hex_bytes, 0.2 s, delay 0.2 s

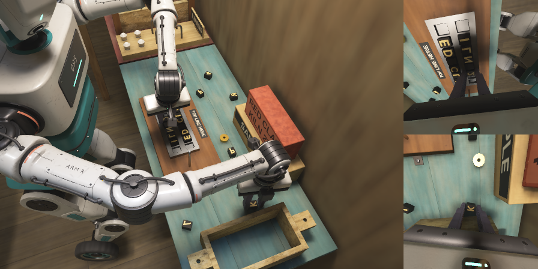R 171 819 335, 0 100 0, 99 0 14, 33. L -100 793 622, -12 94 31, -94 0 -35, 25. Base. Camera 845, 2 82 57, 100 -3 0

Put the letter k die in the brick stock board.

800800800800800800FF8800800800800800800AF8800800800
